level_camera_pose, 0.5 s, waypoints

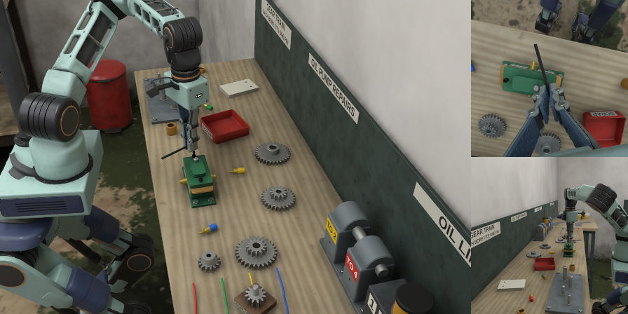R -113 710 1017, 0 100 0, -64 0 77, 4. Base. Camera 814, 0 60 80, 100 0 0
R472678504500600500436500577004 B500500500

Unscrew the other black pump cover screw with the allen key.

R471679505500600500493500600000
